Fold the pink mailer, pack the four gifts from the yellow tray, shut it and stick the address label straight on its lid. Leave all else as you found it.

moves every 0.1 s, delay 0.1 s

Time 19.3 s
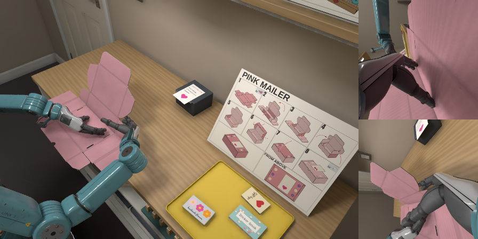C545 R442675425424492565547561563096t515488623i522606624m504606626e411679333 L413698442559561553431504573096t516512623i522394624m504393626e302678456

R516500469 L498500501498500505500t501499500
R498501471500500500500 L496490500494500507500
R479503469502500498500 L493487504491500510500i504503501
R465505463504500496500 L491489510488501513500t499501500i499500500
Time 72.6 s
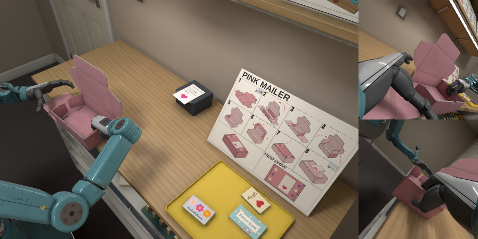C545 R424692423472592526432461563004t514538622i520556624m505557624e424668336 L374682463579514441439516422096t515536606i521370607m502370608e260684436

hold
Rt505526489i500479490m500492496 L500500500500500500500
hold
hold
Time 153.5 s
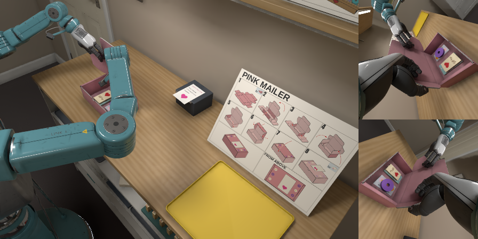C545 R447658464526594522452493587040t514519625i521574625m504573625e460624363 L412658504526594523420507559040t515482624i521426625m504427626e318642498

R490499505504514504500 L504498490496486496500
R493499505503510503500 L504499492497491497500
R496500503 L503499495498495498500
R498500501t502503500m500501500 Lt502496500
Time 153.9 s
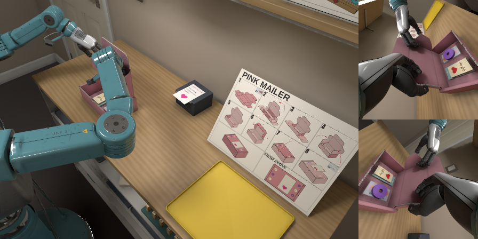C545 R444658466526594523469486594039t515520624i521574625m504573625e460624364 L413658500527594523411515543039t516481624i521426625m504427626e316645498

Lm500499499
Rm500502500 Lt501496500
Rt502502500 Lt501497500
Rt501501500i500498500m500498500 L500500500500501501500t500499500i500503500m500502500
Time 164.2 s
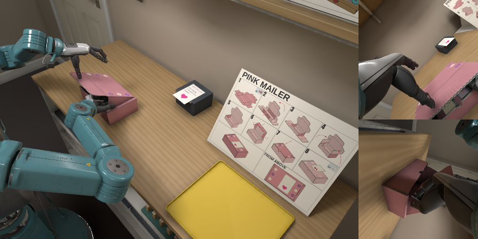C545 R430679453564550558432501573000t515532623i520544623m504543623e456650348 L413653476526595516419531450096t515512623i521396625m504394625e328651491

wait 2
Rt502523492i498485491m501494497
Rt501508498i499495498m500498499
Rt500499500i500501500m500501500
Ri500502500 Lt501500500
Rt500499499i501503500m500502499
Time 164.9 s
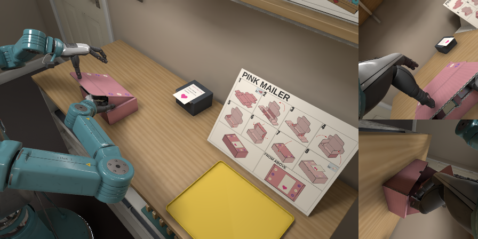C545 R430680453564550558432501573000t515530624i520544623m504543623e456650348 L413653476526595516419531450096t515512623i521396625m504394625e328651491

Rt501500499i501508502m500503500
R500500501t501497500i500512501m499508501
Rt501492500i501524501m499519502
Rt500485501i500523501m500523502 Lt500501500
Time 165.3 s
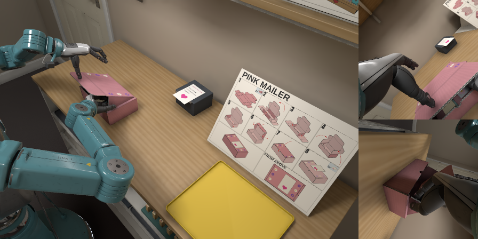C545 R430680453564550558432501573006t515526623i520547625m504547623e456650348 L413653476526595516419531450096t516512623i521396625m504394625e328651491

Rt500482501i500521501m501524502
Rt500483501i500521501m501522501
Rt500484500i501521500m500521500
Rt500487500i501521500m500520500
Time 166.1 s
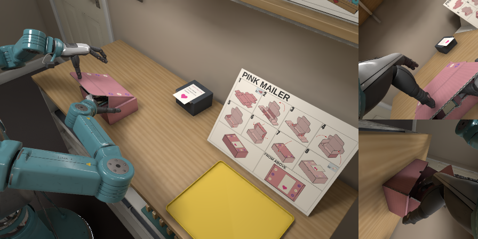C545 R430680453564550558432501573094t515491623i521600626m504599625e456650349 L413653476526595516419531450096t515512623i521396625m504394625e328651491

hold
hold
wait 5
R499500499 Lt500500499
R491497492498500502500
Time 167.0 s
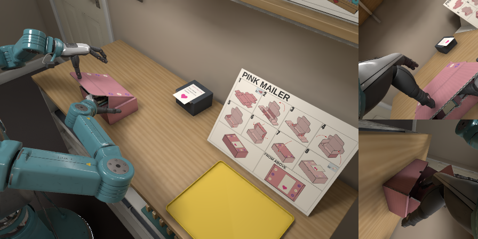C545 R430680453564550558432501573096t515488623i521606624m504607625e456650349 L414653476526595516419531450096t515512623i521396625m504394625e328651491

R482494484495500505500e503494500
R478492480494500506500e504493500 Lt500500501
R480493479495500506500e503494499
R492495480496501505500 Le499497502
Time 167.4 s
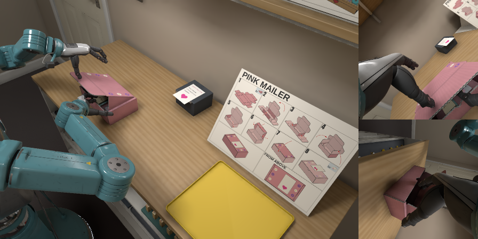C545 R422678446560558555432502573096t515488623i521606624m504607625e457648348 L413653476526595516419531450096t515512623i521396625m504394625e328651491

R506496480496500505500
R520495473494500506500 Lt500501499
R530495466493500508500
R532495467492501511500
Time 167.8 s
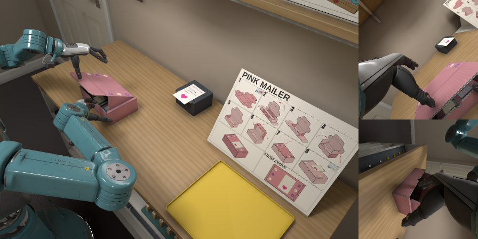C545 R426676436555567550432501573096t515488623i521606624m504607625e459642340 L413653476526595516419531450096t515511623i521396625m504394625e328651492

R530495475493503514500 Lt501500500
R524495492494507519500 Lt501499500
R519496507495510523500 Lt501498501
R516496514495512525500 Lt500499501
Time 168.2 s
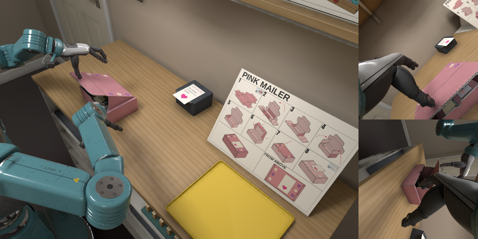C545 R437674428540583540438493578096t515488623i521606624m504607625e461631324 L413653476526595516419531450096t516511623i521396625m504394625e328651492

R515497515495512525500 Lt500501500
R515497516496512525500
R515497516496512525500
R515498515496512525500 Lt499502499
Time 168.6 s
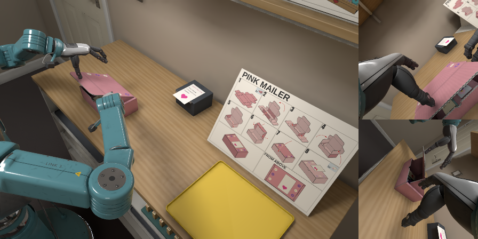C545 R443674434512595529459479588096t515488623i521606624m504607625e462630328 L413653476526595516419531450096t516511623i521396625m504394625e328651492

R515499515496512525500
R515499515496512525500
R514499515496512525500 Lt500501499
R515499514496512525500e500506514
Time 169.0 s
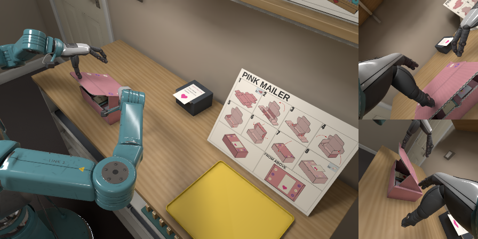C545 R448673440481595523484474595096t515488623i521606624m504607625e462632334 L414653476526595516419531450096t515511623i521396625m504394625e328651492

R515500514496512525500e499506515 Lt500499500
R515500514496512525500
R514500514496512524500 Lt500499501
R513502515496511523500 Lt500500501
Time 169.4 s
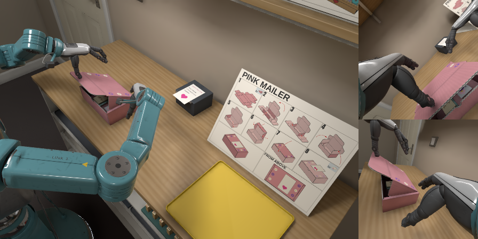C545 R453672446450584523511479597096t515488623i521606624m504607625e461635341 L413653476526595516419531450096t515511622i521396625m504394625e328651492

R510506517496511522500 L500503499
R502513520497508517500 L501511492499500502500t500501500
R494520523498505510500 L501521485497501505500
R487527527500503505500 L502527482496501506500t501501499
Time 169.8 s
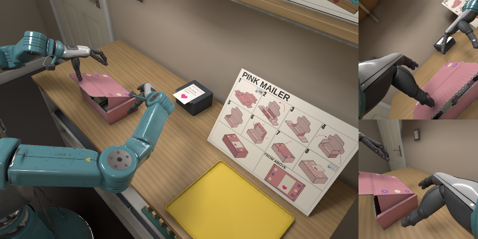C545 R455675454432568527528490596096t515488623i521606624m504607625e459640349 L414656474524596515419528449096t514510623i521396625m504394625e328651491

R483530527 L503529481496500506500
R483526519 L505529482496500507500t502500499
R485519510 L506528484496500507500t502500500
R488512500e500502498 L507528485496500506500t502499500
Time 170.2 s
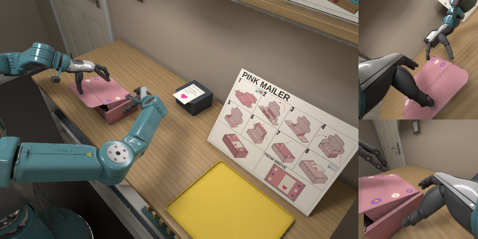C545 R448686464430566528530491595096t515488623i521606624m504607625e455647359 L415669466514599509416517449096t515510623i521396625m504394625e332656487

R489507494e503499491 L507528486497500505500
R494503494e503500492 L508524486500500500500t502497501
Re501501497 L507520487504500493500t502497501
L505517490507500487500
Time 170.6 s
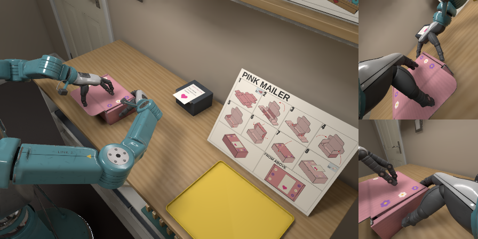C545 R444689462431566529530490595096t515488623i521607624m504607625e455648357 L418679460511599507415513448096t516510623i521396625m504394625e335661482

L503515494509500484500t502498500
L498516495510500484500e478514497
L493517494510500485500t502501501
L492515493508500488500t501501501i500502501m501503501
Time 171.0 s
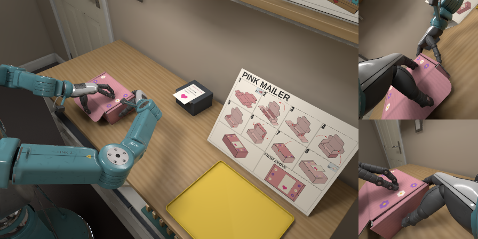C545 R444689462431566529530490595096t515488623i521607624m504607625e455648357 L419684457532593519421537452096t515509623i521395625m504392625e329667480

L492512494505500491500t500496502i500505502m500505501
Ri500499501 L495509497t500490502i500508502m500507501
Lt500492502i500509503m500506501
Ri501497501 Lt500494502i500508501m500507500
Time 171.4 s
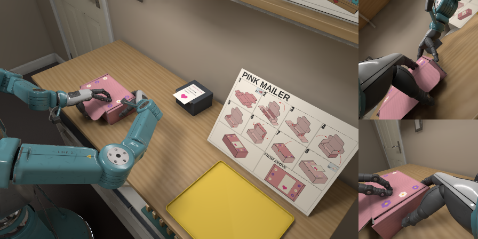C545 R445689462431566529530491595096t515488623i521608623m504607625e455648357 L417687455542587525425549454096t516508624i521397625m504395625e322671478

Ri501497501 Lt500497501m500505500
Lt500497501i500506501m500504500
Lt500497501i500504501m500503500
Lt500498501m500502500
Ri502499500 Li500503501
Lt500497501
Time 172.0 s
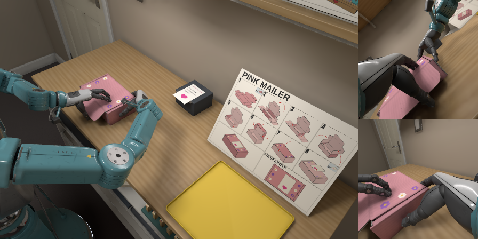C545 R445689463431566529531491595096t515488623i521604625m504607625e455648357 L416687455542587525425549455096t515512623i521398625m504397625e322671478

Lt500498501
Ri502500500
hold
Ri502501500
hold
hold
Ri501500500
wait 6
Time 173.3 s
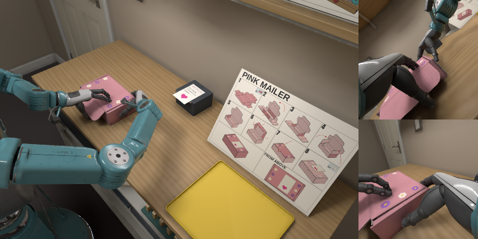C545 R445689462431566529530491595096t515488623i522606624m504607625e455648357 L416687455542587525425549455096t515512623i521398625m504397625e322671478

hold
Ri500499500
hold
hold
Ri501499500
hold
hold
hold
hold
Ri501501500
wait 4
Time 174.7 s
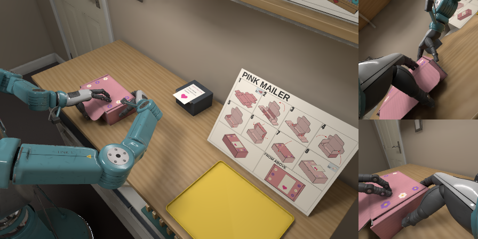C545 R445689462431566529530491595096t515488623i521606624m504607625e455648357 L416687455542587525425548455096t515512623i521398625m504397625e322671478

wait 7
Ri502499500
hold
hold
Ri501499500
hold
hold
hold
R499501498 L505495505
Ri501501499 L509487508499500502500
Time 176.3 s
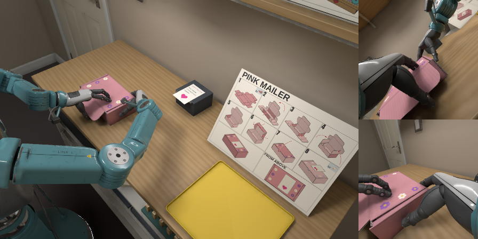C545 R445689463431566529530490595096t515488623i522605625m504607625e455648357 L416687455542587525425549455096t515512623i521398625m504397625e322671478

R499501498500500500500i501501499 L512481511499500503500t500497501
R498501498 L512479511499500502500
Ri502499500 L513479511499500501500e514486508
R496501498 L513480512499500502500t501492503i500493498m500495500
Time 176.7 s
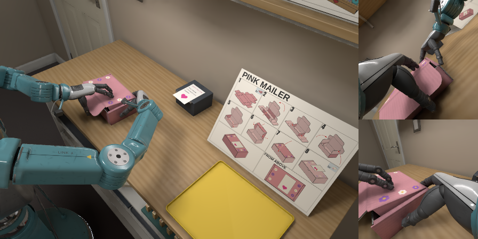C545 R446689462431566530532491594096t515488623i520607624m504607625e455648356 L420682457538589523423545454096t514519621i521401626m504398625e326668480

Ri503498500 L514484514498500504500t501491503
R496501499500499499500i503498500 L515488514497499505500t501490503
Ri503499500 L514493512496499506500t501490503
Ri503500499 L511497509496500506500
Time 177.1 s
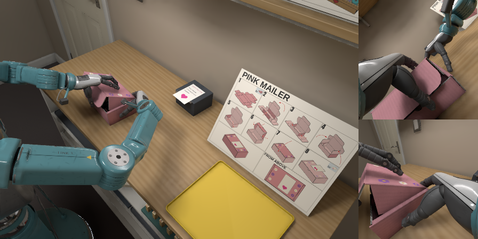C545 R445689462431566530532491594096t515488623i521605624m504607625e455648356 L425676462533592520421539453096t515515622i521395624m504394625e332662482

Ri502502499 L506498506t501493502
hold
Ri502503498 L501498501
Ri502504498 Lt502495502
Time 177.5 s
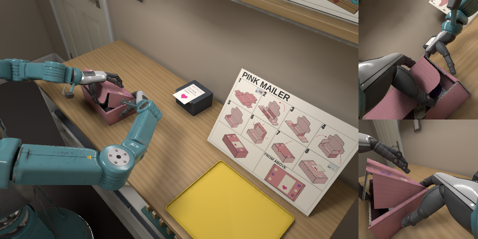C545 R445689462431566529531491594096t515488623i522604625m504607625e455648356 L427675464528595516419532452096t515511623i521394624m504394625e335660482

Ri501504498
Ri501504498 Lt502496501
Ri501504498
Ri501504498 Lt501497500
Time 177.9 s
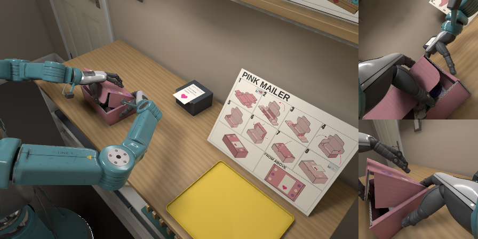C545 R445689462431566529531491594096t515488623i522606624m504607625e455648356 L428675464528595517419532452096t516510624i521394624m504394625e335660482

Ri501504498 Lt500498500
Ri501504498
Ri501504498
Ri501504498
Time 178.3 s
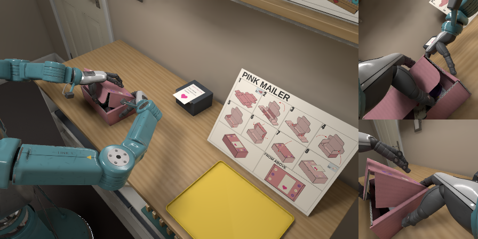C545 R445689462431566529531491595096t515488623i521607624m504607625e455648356 L428675464528595517419533452096t516510623i521394624m504394625e335660482

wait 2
Lt499497500
hold
Lt499498500
Ri501502498 Lt500498500
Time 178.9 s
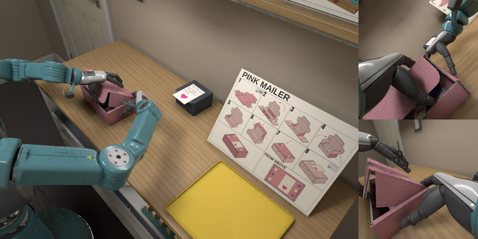C545 R445689462431566529531491595096t515488623i521608623m504607625e455648356 L428675464528595517419533452096t516508623i521394624m504394625e335660482

Lt500498501
hold
hold
hold
hold
